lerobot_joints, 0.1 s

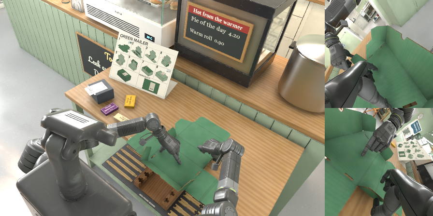R joints 62 19 -51 52 81 -66 -76, 627 -113 839, 26 -1 -97, 5 100 0, 29, tips 16 16 107, 16 78 108, 7 44 74, -10 40 66, -21 39 60. L joints 49 21 -49 78 70 -69 -55, 518 41 813, 15 0 -99, -3 100 -1, 72, tips 16 13 123, 16 -105 124, 7 -44 75, -10 -40 66, -21 -39 59. Torso joints 297. Base. Camera -140 -371 1896, 58 42 -70, 62 -78 5
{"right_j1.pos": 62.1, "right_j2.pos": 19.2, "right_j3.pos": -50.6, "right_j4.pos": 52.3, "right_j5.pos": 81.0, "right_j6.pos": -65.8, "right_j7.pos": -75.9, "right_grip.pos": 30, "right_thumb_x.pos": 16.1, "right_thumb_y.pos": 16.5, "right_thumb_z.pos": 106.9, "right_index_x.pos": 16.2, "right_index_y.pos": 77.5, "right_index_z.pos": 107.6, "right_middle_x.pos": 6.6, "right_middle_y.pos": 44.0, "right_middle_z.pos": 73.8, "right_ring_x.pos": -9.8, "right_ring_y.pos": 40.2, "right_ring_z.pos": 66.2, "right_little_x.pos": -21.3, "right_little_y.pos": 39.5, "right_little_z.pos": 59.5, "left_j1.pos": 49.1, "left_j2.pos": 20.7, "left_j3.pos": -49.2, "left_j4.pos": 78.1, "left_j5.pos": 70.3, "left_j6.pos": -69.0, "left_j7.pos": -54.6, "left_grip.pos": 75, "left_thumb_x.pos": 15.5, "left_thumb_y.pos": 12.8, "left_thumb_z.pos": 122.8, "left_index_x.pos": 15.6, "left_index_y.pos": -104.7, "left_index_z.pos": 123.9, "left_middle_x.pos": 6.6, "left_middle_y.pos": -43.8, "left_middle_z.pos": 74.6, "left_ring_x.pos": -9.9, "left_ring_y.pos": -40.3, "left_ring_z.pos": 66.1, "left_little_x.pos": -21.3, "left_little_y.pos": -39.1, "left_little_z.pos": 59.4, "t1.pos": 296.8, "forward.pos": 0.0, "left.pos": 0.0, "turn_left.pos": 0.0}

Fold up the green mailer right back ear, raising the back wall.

{"right_j1.pos": 62.2, "right_j2.pos": 19.0, "right_j3.pos": -50.6, "right_j4.pos": 51.9, "right_j5.pos": 81.1, "right_j6.pos": -65.9, "right_j7.pos": -76.1, "right_grip.pos": 30, "right_thumb_x.pos": 15.8, "right_thumb_y.pos": 16.5, "right_thumb_z.pos": 107.0, "right_index_x.pos": 16.1, "right_index_y.pos": 76.7, "right_index_z.pos": 107.7, "right_middle_x.pos": 6.6, "right_middle_y.pos": 44.0, "right_middle_z.pos": 73.9, "right_ring_x.pos": -9.9, "right_ring_y.pos": 40.2, "right_ring_z.pos": 65.5, "right_little_x.pos": -21.1, "right_little_y.pos": 39.5, "right_little_z.pos": 59.6, "left_j1.pos": 48.5, "left_j2.pos": 20.4, "left_j3.pos": -49.6, "left_j4.pos": 76.8, "left_j5.pos": 70.1, "left_j6.pos": -68.6, "left_j7.pos": -55.5, "left_grip.pos": 59, "left_thumb_x.pos": 17.3, "left_thumb_y.pos": -1.8, "left_thumb_z.pos": 126.6, "left_index_x.pos": 16.2, "left_index_y.pos": -92.0, "left_index_z.pos": 127.1, "left_middle_x.pos": 6.6, "left_middle_y.pos": -43.8, "left_middle_z.pos": 74.7, "left_ring_x.pos": -10.2, "left_ring_y.pos": -40.4, "left_ring_z.pos": 66.5, "left_little_x.pos": -20.5, "left_little_y.pos": -39.3, "left_little_z.pos": 59.3, "t1.pos": 296.3, "forward.pos": 0.0, "left.pos": 0.1, "turn_left.pos": 0.0}
